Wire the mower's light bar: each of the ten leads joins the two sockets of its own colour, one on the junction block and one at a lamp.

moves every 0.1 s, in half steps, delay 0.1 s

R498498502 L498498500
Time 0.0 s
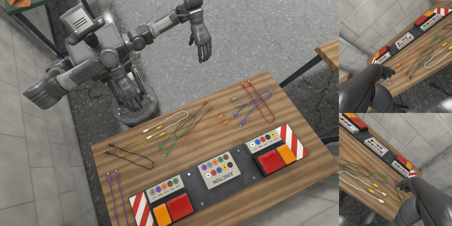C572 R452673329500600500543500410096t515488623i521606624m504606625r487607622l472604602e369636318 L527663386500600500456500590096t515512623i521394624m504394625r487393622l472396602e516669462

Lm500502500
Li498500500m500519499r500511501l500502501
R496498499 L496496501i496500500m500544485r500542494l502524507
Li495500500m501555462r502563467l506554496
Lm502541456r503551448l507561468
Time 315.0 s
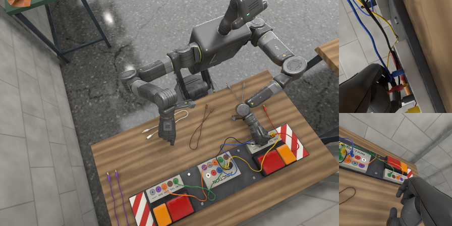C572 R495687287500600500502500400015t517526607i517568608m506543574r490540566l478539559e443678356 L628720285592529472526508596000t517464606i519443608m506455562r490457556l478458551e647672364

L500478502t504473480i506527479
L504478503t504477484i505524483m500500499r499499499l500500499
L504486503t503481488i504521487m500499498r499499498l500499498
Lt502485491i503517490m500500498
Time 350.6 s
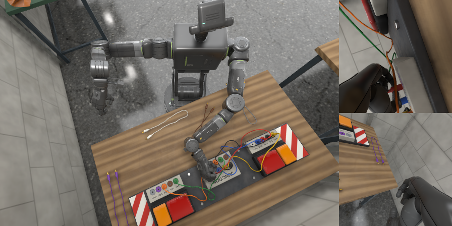C572 R414687322500600500458500409015t517526607i517568608m506543574r490540566l478539559e397678407 L554725239589539475527500596000t517464605i519443607m506455563r490457555l478458550e576694327

L504506503492500503500
Lt505476484i506524483
Lt505478486i505523484
Lt506475484i506525482
Lt506473481i506527479
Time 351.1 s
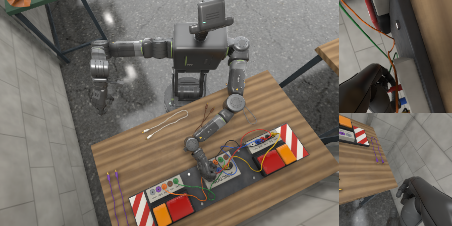C572 R413687323500600500458500409015t517526607i517568608m506543574r490540566l478539559e397678407 L554726239588539473527506596000t515464605i519443608m506455563r490457555l478458550e577694327

Lt506475484i506524482m500500501r500501501l500500501
Lt504487494i503512492m500501505r500502503
Lt502504500i499495499m500502508r500503505l501502505
Lt502510502i499489500m500500506r500502509l501503508
Lt502511502i499488500m500500504
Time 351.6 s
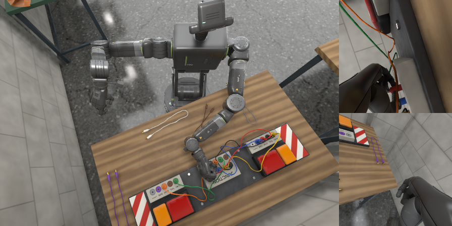C572 R414687322500600500458500409015t517526607i517568608m506543574r490540566l478539559e397678407 L554726239588539473527505596002t516466605i518440607m506457569r490459560l479460554e577694327

Lt502510502m500500502
Lt502507500i500498500m500500504
Lt502505500m500500503r500500501l500500501
L499492504m500500503
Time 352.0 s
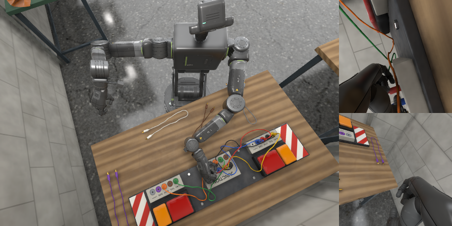C572 R414687322500600500458500409015t517526607i517568608m506543574r490540566l478539559e397678407 L554726239588539474527505596015t517475606i517431607m506457573r490460566l479461559e577694327

L497482506m500500503
L491468509m500500502
L480454512m500499500
L462448515t499503500m500500499
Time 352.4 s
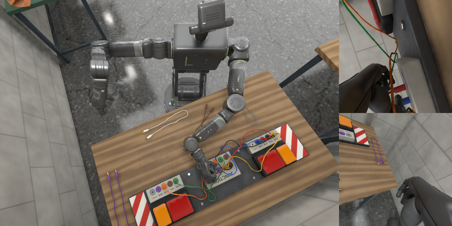C572 R414687322500600500458500409015t517526607i517568608m506543574r490540566l478539559e397678407 L552722240588539474526505596017t520476606i517431607m506457575r490460566l478461560e576692327

L441446522
L443444523t497500500
L468436512t499497500
L497426504t499497500e488456500
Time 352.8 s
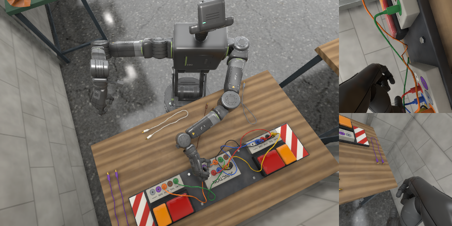C572 R413687323500600500458500409015t517526607i517568608m506543574r490540566l478539559e397678407 L542710243588539473527505596017t517477606i517431607m506457574r490460566l478461560e568687328

L506422501
L504436503
L501468504t500499500
L502490502
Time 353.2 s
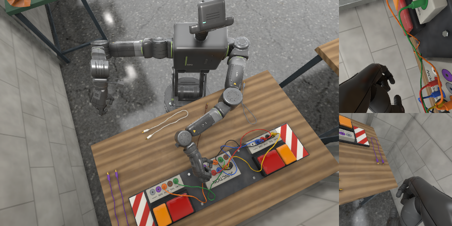C572 R414687322500600500458500409015t517526607i517568608m506543574r490540566l478539559e397678407 L542698243588539473527505596015t517475606i517431607m506457574r490460566l478461560e568680328

hold
hold
B500500499
B500500491
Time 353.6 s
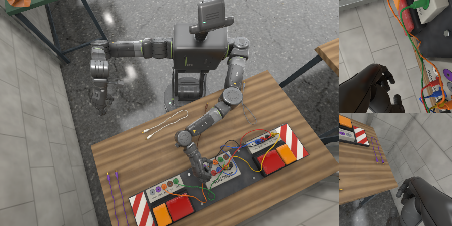C572 R413687322500600500458500409015t517526607i517568608m506543574r490540566l478539559e397678407 L542698243588539473527505596015t517474606i517431607m506457574r490460566l478461560e568680328

B499499475
B498498457
B497498443
B496498435
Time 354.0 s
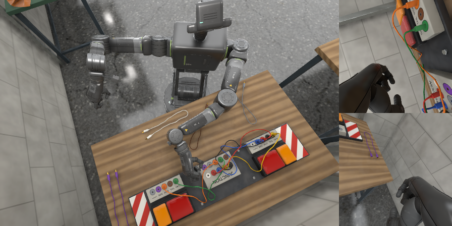C572 R405687334500600501450500413015t517526607i517568608m506543574r490540566l478539559e396678417 L526698243586539466535505594015t517474606i517431607m506457574r490460566l478461560e561680327

B496498432
B496498435
B497499443
B498499456
